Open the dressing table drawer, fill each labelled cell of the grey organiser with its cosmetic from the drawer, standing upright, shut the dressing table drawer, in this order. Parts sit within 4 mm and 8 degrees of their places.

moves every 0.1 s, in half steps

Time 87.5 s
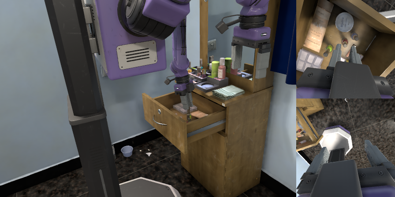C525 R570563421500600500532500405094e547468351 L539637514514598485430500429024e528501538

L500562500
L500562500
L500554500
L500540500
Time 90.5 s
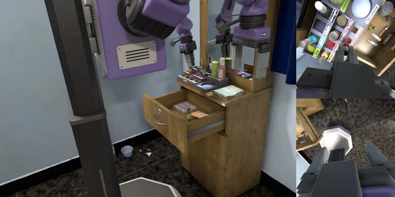C525 R570563421500600500532500405094e547468351 L554601572514598486432499426013e501480560

L535504568e508540516
L520508535e508526509
Le502512503
L501500502
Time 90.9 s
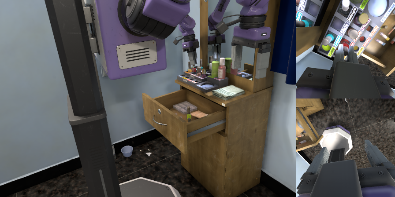C525 R570563421500600500532500405094e547468351 L559602581514598486432499426013e502485562

hold
hold
hold
L502502499
L502504499
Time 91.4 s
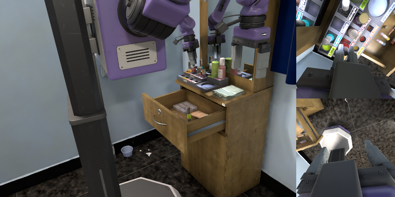C525 R570563421500600500532500405094e547468351 L559602581515598486432500426013e502485562

L503508498501500497500
L502510499
L499512498
L500514500
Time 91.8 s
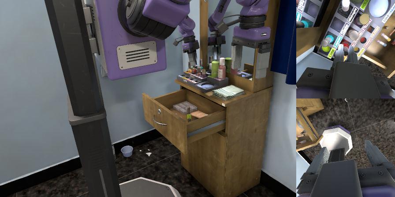C525 R570563421500600500532500405094e547468351 L559604581516598486432501426013e502486562

L500514500
L500514500
L500512500
L500512500
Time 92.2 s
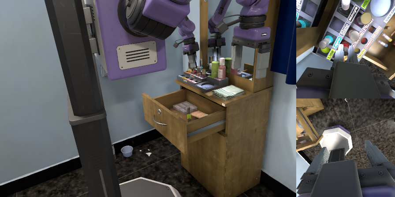C525 R570563421500600500532500405094e547468351 L559607581516598486432501426013e503488563

L500510500500500500511
hold
hold
hold
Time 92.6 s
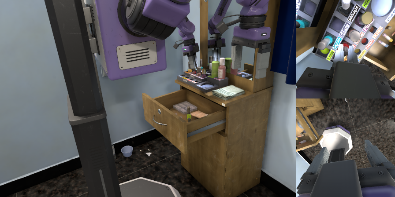C525 R570563421500600500532500405094e547468351 L559608581516598486432501426013e503489563

hold
hold
hold
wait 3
L501474497
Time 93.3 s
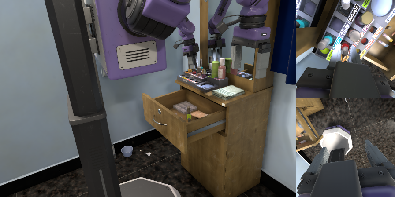C525 R570563421500600500532500405094e547468351 L559608581516598486432501426024e503489563

L500448493
L500436478
L495448460500500500497
L489482431
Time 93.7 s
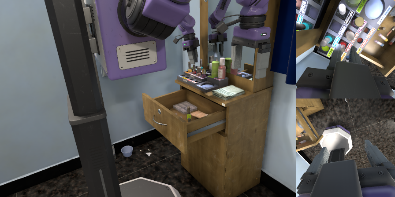C525 R570563421500600500532500405094e547468351 L559599577516598487432501426021e501481561

L479514409
L469544394
L461558389
L457566390501502502500
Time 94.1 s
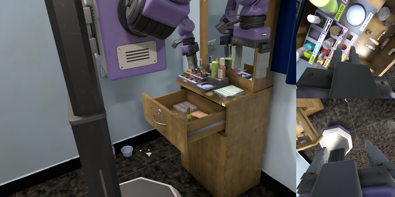C525 R570563421500600500532500405094e547468351 L554604560516598487432501426021e505478556

L453568392502506503500
L452570393503512505500
L450572394506520506500
L447574396510526508500
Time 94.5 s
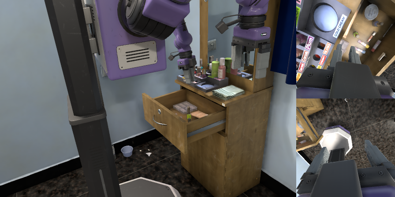C525 R570563421500600500532500405094e547468351 L546617541512598488428501431021e515482549

L446574399510530508500
L445576400511530510500
L444578403510530508500
L447582408512528507500
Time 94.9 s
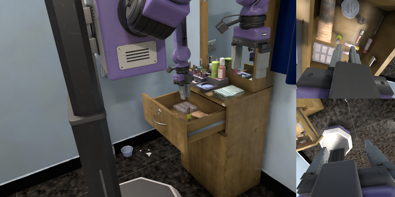C525 R570563421500600500532500405094e547468351 L536630523505600493416501445021e529492532

L451586417512528507500
L463584436509524506500
L473574455506518506500
L487548480
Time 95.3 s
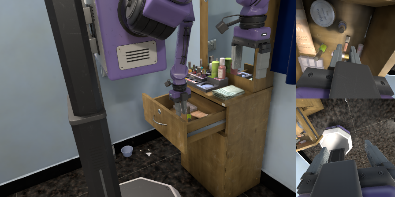C525 R570563421500600500532500405094e547468351 L529645510501600498409500458021e536507513

L493522493
hold
L500500500
hold
L500504500
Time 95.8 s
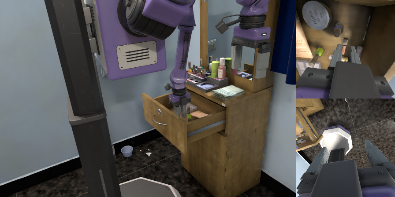C525 R570563421500600500532500405094e547468351 L528648509500600499409500460021e536510511

L498522501
L499544503
L499560503
L501562502
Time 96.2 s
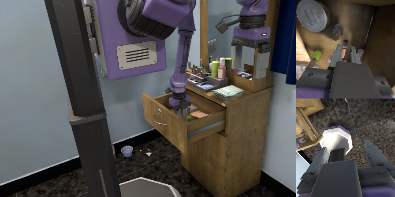C525 R570563421500600500532500405094e547468351 L528654510500600499409500459021e536516511

L500552500503502501500
L500540500
L500522500
hold
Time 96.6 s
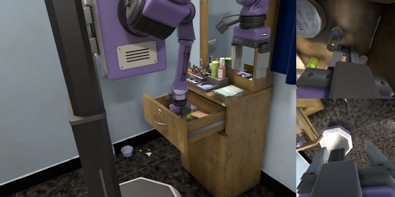C525 R570563421500600500532500405094e547468351 L528662510500600500408500460021e535524510

hold
L500500500499500498479
hold
hold
